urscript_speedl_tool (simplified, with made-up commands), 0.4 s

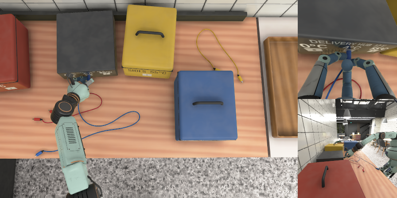R -265 1144 303, 21 68 71, 93 8 -35, 15, tips 0 -9 142, -6 15 139, 18 -11 95. Base. Camera 1192, 1 98 18, 100 -2 0

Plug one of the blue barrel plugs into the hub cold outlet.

speedl(in_tool([0.001, 0.000, 0.001, 0.06, 0.00, -0.03]), a=5)
rq_move(255)
set_thumb([0.000, 0.000, 0.000])
set_index([0.000, 0.000, 0.000])
set_middle([0.000, 0.000, 0.000])
set_base([0.000, 0.000, 0.000])
